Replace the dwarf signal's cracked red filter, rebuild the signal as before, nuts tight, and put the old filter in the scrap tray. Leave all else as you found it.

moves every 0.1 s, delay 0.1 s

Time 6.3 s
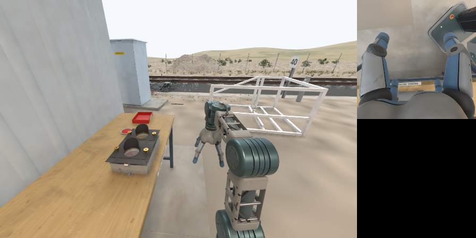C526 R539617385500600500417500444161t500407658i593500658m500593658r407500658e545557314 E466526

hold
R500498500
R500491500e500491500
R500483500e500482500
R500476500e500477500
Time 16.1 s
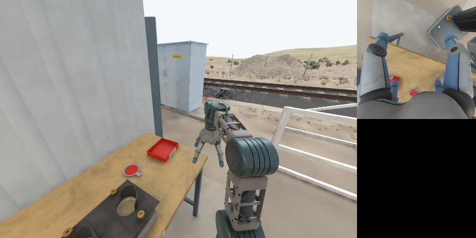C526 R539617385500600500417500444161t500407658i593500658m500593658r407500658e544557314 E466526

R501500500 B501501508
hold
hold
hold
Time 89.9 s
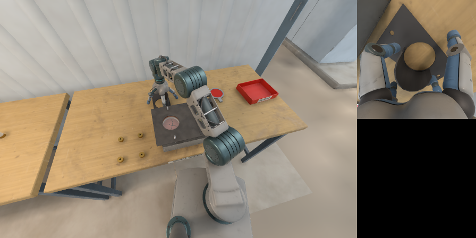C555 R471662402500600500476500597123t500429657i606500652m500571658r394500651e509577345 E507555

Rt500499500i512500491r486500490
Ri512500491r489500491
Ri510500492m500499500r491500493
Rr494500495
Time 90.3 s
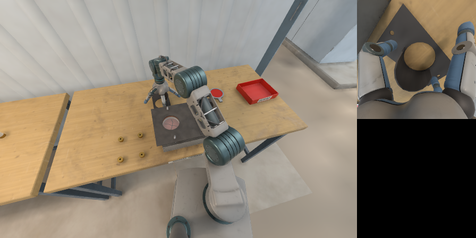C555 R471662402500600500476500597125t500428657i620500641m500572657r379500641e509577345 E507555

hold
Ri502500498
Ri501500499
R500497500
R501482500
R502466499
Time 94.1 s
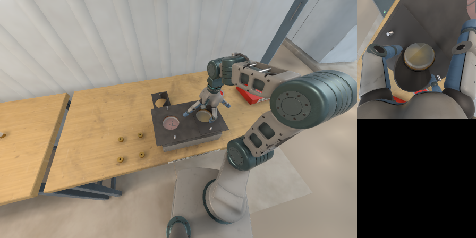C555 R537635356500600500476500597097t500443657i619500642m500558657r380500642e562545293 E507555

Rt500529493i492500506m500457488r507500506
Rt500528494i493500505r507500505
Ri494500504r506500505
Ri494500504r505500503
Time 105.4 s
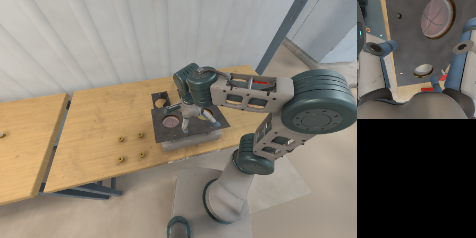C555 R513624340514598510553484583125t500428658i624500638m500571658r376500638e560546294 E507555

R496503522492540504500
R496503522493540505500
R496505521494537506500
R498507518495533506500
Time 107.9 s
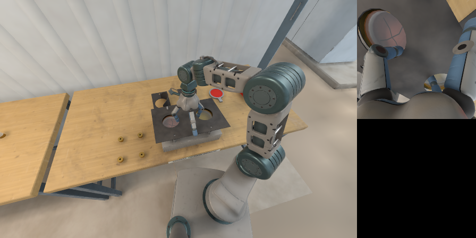C555 R511640350503599488597500525094t500444658i624500638m500558658r376500638e554551308 E507555

Rt500523494i493500506m500463490r507500506
Rt500523495i493500505m500464490r507500506
Rt500526494i493500505m500461489r507500506
Rt500525494i493500505
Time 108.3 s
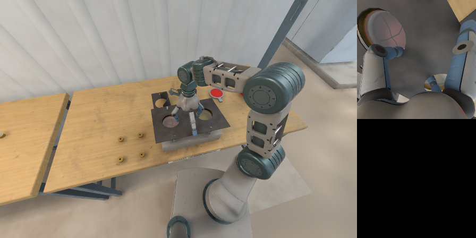C555 R511640350503599488597500525089t500447657i619500642m500555657r380500642e554551308 E507555

Ri493500505
Rr508500506
hold
R500498500
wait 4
R500497500
R500496500
hold
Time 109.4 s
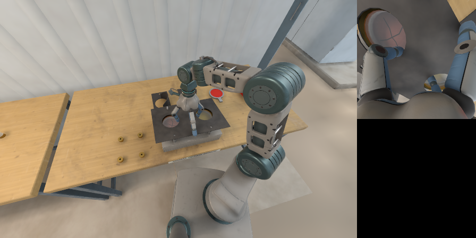C555 R511640350503599488597500525089t500447657i618500643m500555657r380500642e554551308 E507555

hold
hold
R500492500502500501500
R500486499505500502500
R500482498507500502500i493500505r507500505
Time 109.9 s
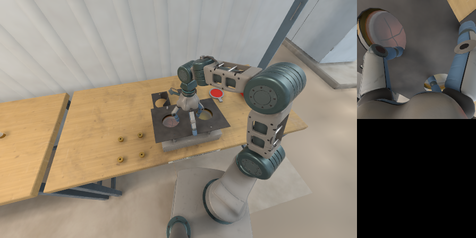C555 R511638350502599490597500525089t500447657i618500643m500555657r380500642e555550305 E507555

R499481498508500502500
R492481495506500501500
R482480491504500500500
R466486486502497500500
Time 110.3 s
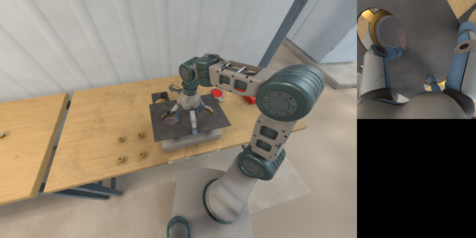C555 R508631349500600499597500525089t500447657i618500643m500555657r380500642e557548300 E507555

R455492482501493500500
R451497480500485500500e474506507
R452497481500478500500e472508507
R454498481500472500500
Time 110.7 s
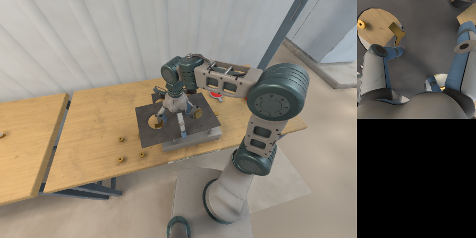C555 R490628341500600500592500539089t500447657i618500643m500555657r380500642e547549302 E507555

R456498481500468500500
R455499482499467501500
R454498482499468501500
R456498482500468500500
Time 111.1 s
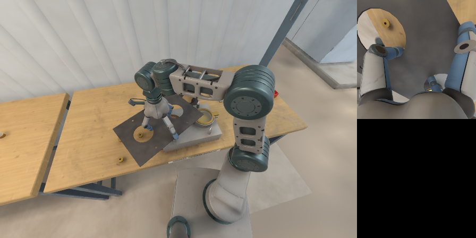C555 R473629335500600500569500572089t500447657i618500643m500555657r380500642e537551304 E507555

R455498482500467500500
R455498482500468501500
R456498482500468501500
R456499482500468501500
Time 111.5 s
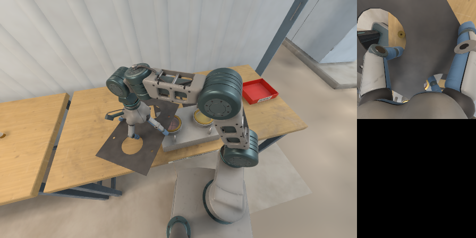C555 R451628326500600499522501598089t500447657i618500643m500555657r380500642e518556306 E507555

R458501483500470501500
R466509486501476501500
R476519490501483501500
R487530494500490500500
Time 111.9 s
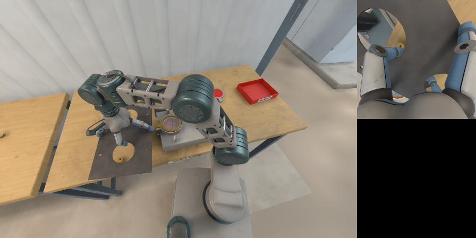C555 R435632319500600500481500598089t500447657i618500643m500555657r380500642e505560306 E507555

R495539498500496500500
R500543500e496514501
R502543500
R501538500
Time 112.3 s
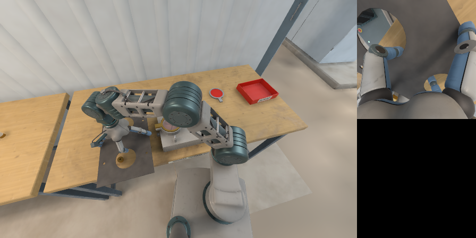C555 R433649318501600500475500597089t500447657i618500643m500555657r380500642e501566306 E507555

R500530500
R501518500
R501508500
R501503500
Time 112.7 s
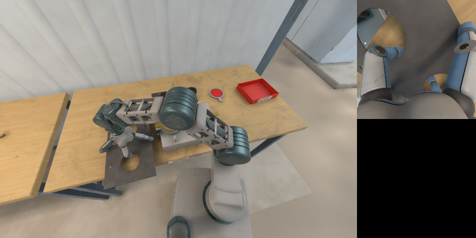C555 R433661318500600500475500597089t500447657i617500643m500555657r380500642e499569307 E507555

R500503500
hold
R501500500t500519497i495500504m500470493r505500504
R501499499t500506499i498500501m500489499r502500501
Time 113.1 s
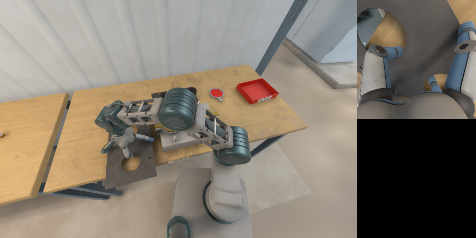C555 R433662319500600500475500597089t500447657i617500643m500555657r380500642e498570307 E507555

Rt500499500i500500499m500501500r501500500
Rt500497500i500500499m500503500r500500501
Rt500496500i501500500m500504500r501500501
Rt500483500i502500500m500515499r497500498
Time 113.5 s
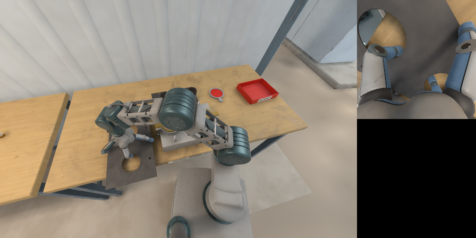C555 R433663318500600500475500597095t500444657i617500643m500558658r381500642e498570307 E507555

Rt500481500i502500499m500518499r497500497
Rt500487500i505500496m500512500r496500497
Rt500497500m500503500
hold
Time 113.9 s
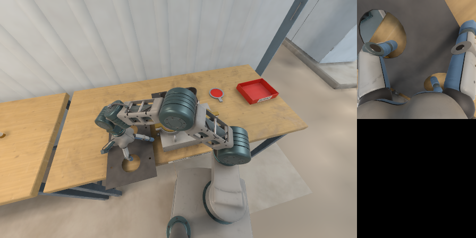C555 R433662318500600500475500597128t500427657i620500642m500574657r378500640e498570307 E507555

Ri502500498r499500499
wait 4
R500501500
hold
hold
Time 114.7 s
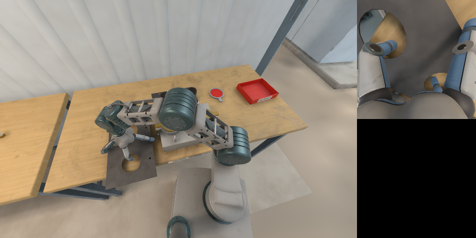C555 R433663318500600500475500597126t500428657i624500638m500572657r376500638e498570307 E507555

hold
R500484500
R500467500
R501458500
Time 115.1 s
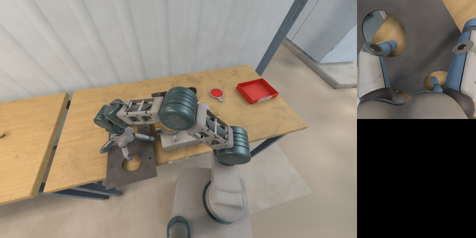C555 R433656318500600500475500597126t500428657i624500638m500572657r376500638e500567306 E507555

R501459500
R500460501
R501461501t500507500m500493500
R507466504t500513500m500487500
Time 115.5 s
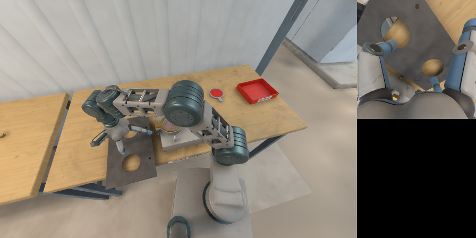C555 R433639319500600500475500597124t500429657i624500638m500571657r376500638e503562306 E507555

R514473508500500499500t500513500
R527483515500500498500t500512500m500488500
R537492521500500498500t500512500m500488500
R544497524501500498500t500512500m500488500
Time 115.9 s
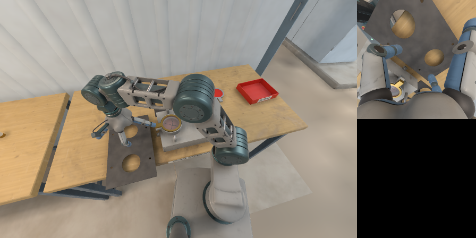C555 R443631325501600500475500597092t500445657i624500638m500557657r376500638e512557307 E507555

R546499525501500497500t500512500m500488500
R547500525501500497500t500512500m500488500
R545501525500500497500t500512500m500488500
R539504521500501497500t500512500m500488500
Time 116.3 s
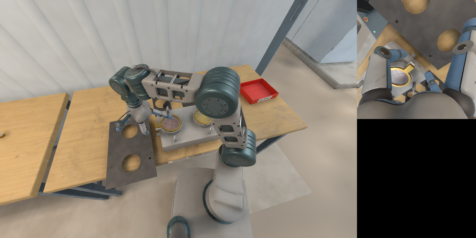C555 R463631335505600501475500597063t500461657i624500638m500543657r376500638e526553307 E507555

R529508516t500510500m500488500
R515507508501500499500t500505500m500494500
R505503503t500503500m500495500
Rt500503499m500496499
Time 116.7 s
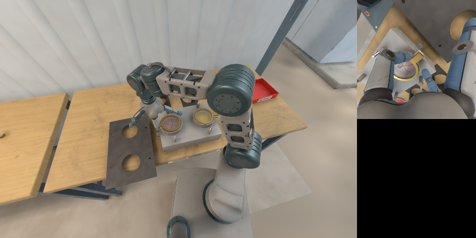C555 R471633340506600502475500597044t500470657i624500638m500533657r376500638e530553308 E507555

Rt500510496i498500502m500485494r502500502
Rt500504499i499500500m500494498r501500500
Rt500509497i497500502m500486495r503500503
R500504500t500494502i501500499m500506503r499500499
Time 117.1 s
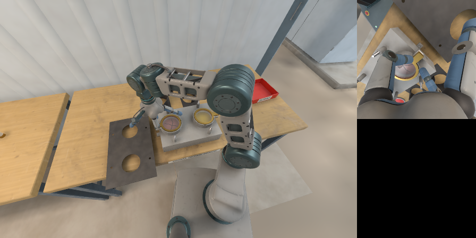C555 R471633340506600502475500597029t500476655i623500639m500523654r377500639e530553307 E507555

R500512500t500494502e498506502
R500518500
R499519500
R500516500
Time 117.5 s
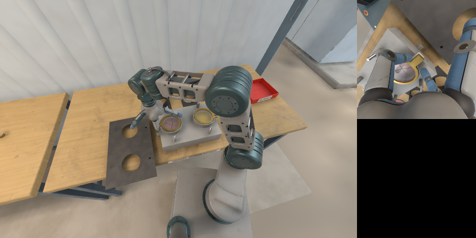C555 R471639340507600502475500597039t500471657i624500638m500529657r376500638e529554308 E507555

R500512500
R501507500500500500500
hold
hold
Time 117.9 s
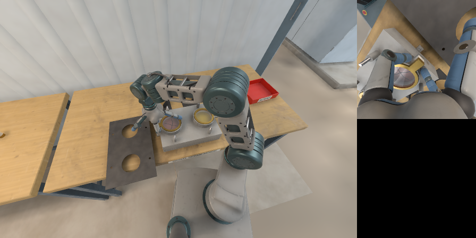C555 R471643340507600502475500597039t500471657i624500638m500529657r376500638e528555309 E507555

Rt500505500m500495500
Rt500511500m500489500
Rt500511500m500489500
Rt500503499m500495498
Rt500514492i496500504m500478488r502500502
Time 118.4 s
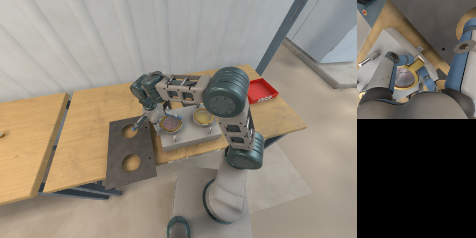C555 R471643340507600502475500597023t500480657i624500638m500521657r376500638e528555309 E507555

Rt500526483i493500506m500461472r505500504
Rt500534476m500453459r507500506
Ri493500505r507500506
Ri493500505m500455460r507500505
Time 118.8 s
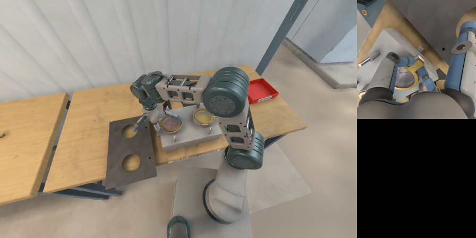C555 R471643340507600502475500597015t500483655i618500643m500517655r381500643e528555309 E507555

Ri493500505r507500505
Ri493500505r507500505
R500499500i493500505r507500505
R500495500i493500504r507500505
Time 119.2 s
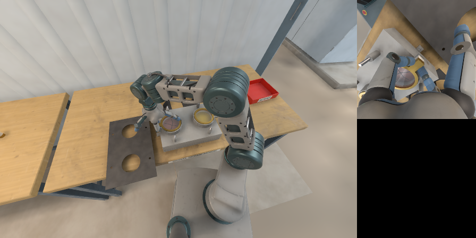C555 R471643340507600502475500597015t500483655i610500649m500517655r389500649e528555308 E507555

R500491500i493500504r506500504
R500489499t500532478r503500501
R500489499i494500503r500500499
R500489500r500500499
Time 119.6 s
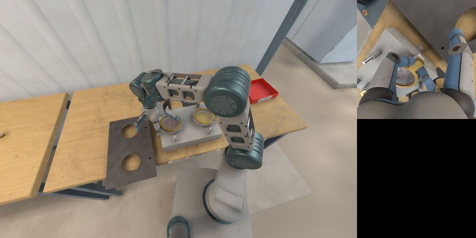C555 R471639340506600502475500597015t500483655i603500653m500517655r396500653e529554308 E507555

R500488500i496500502r505500502
R500483500i497500501r507500504
R500479500500500499500
R500485500
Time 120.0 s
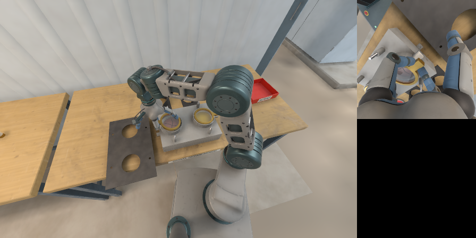C555 R471633340506600502475500597015t500483655i598500656m500517655r400500655e530553307 E507555

R500494500
hold
hold
R502485500
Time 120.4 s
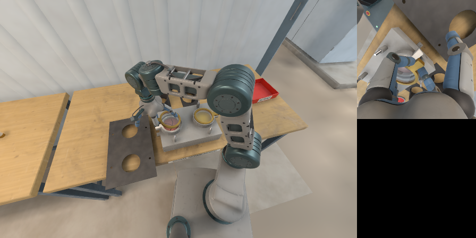C555 R471630340507600502475500597015t500483655i597500656m500517655r402500656e530553307 E507555

R504471501500500501500
R513469503
R524476505500501501500
R536486508
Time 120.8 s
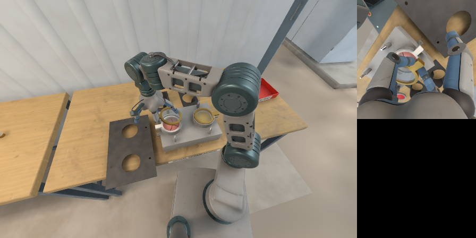C555 R474620341505600502475500597015t500483655i597500656m500517655r402500656e536550306 E507555

R545493511
R550496512
R551497512499500500500
R551497512
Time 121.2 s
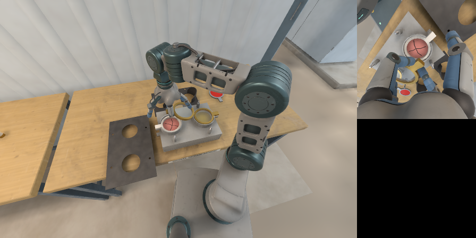C555 R493617345504600501476500597015t500483655i597500656m500517655r402500656e551547301 E507555

R550497513
R546498512
R539500509
R523500505
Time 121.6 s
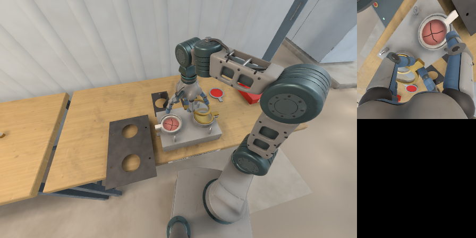C555 R514616350503600501476500597015t500483655i597500656m500517655r402500656e561546297 E507555

R508500502
hold
hold
R500513500501500499500
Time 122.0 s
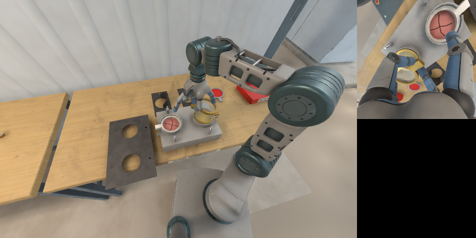C555 R518617351504600500476500597015t500483655i597500656m500517655r402500656e562546296 E507555

R499526500501500498500
R500532499501500497500
R500530499500499497500
R500522499
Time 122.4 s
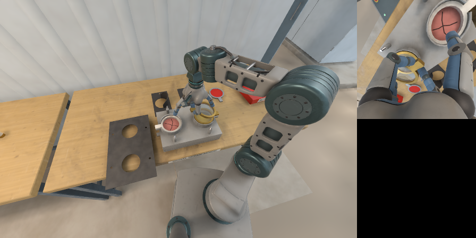C555 R518627351507600501476500597015t500483655i597500656m500517655r402500656e560546298 E507555

R500515500
R499512500
R498514499
R498513499
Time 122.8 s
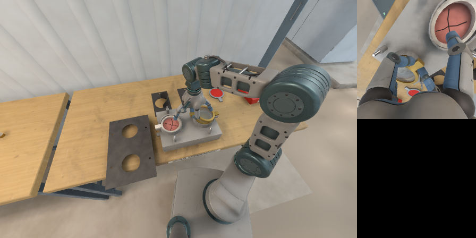C555 R517634351507600501475501597015t500483655i597500656m500517655r402500656e558547300 E507555

R499510500
R500508500
R501507500
R500505500
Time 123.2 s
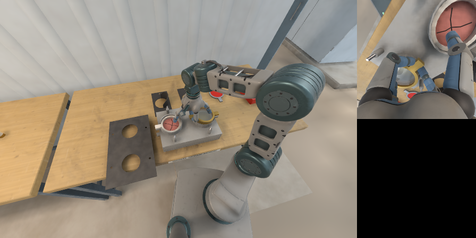C555 R517639351508600501475501597015t500483655i597500656m500517655r402500656e557547301 E507555

Rt500525485m500463472
R500500500500500501500t500509496m500486493
Rt500499500m500501500
Rt500497500m500503500
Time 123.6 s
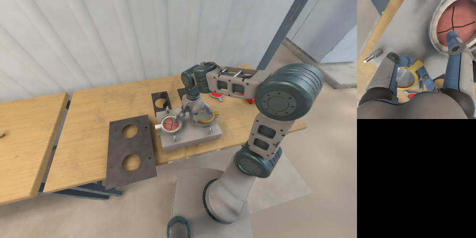C555 R517640351507600502475500597016t500482656i597500656m500517656r402500656e557547301 E507555

Rt500495499m500505499
Rt500491500i512500493m500509500r489500494
Rt500491501i518500490m500509501r487500492
Rt500494502m500507502r477500484
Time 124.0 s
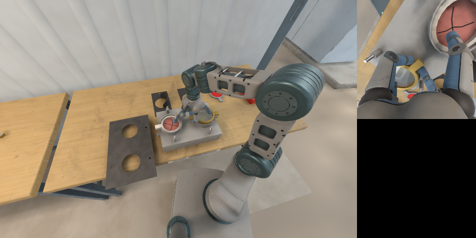C555 R517640351507600502475500597027t500477655i599500655m500522655r400500655e557547301 E507555

Ri516500489
Ri511500491
Ri508500493r495500495
Ri505500496r497500498
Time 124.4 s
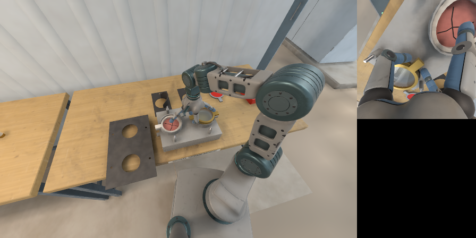C555 R517640351507600501475500597039t500471657i620500641m500529657r378500640e557547301 E507555

hold
R500498500
R497485499
R492474498
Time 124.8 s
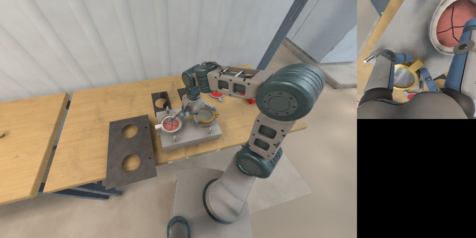C555 R517639351507600501475501597040t500471657i624500638m500529657r376500638e558547300 E507555

R476478494
R461490490500500499500
R451499488
R447503487e469507512
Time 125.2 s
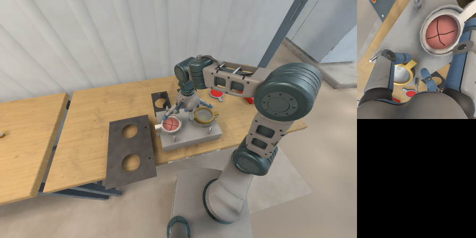C555 R508631349507600502475500597040t500471657i624500638m500529657r376500638e554547301 E507555

R447504486501500500500e466509511
R447505486e464509510
R447505487500500500500e462509510
R451506488500500500500e463510508
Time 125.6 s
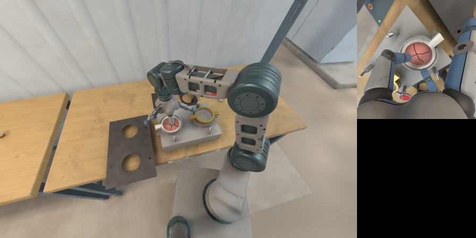C555 R483633343508600502475500597040t500471657i624500638m500529657r376500638e535551306 E507555

R468513492e474509506
R485520496e486507504
R496522499e493505504
R499521500e496505503
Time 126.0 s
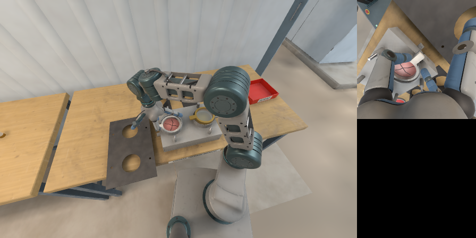C555 R471639340509600502476500597040t500471657i624500638m500529657r376500638e528554308 E508555

R500516500500500500500e498504502
R501510500e498502501
R501504500e500500499
Re501502499
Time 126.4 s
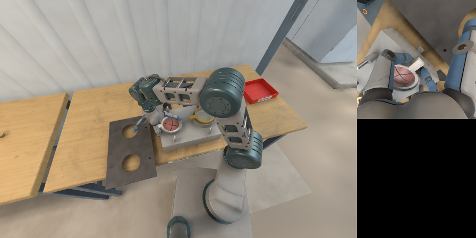C555 R471646340509600502476500597040t500471657i624500638m500529657r376500638e526556309 E507555

R500500500
Rt500505500m500495500
Rt500511500m500489500
Rt500511500m500488500
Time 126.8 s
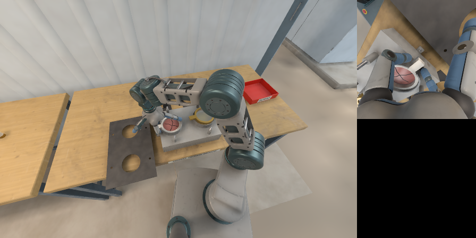C555 R471646340509600502476500597035t500473657i624500638m500527657r376500638e526557309 E507555

Rt500502499m500497499
Rt500508496i498500502m500487494r502500502
Rt500514493i495500505m500478488r505500504
Rt500519490i493500506m500472483r507500506
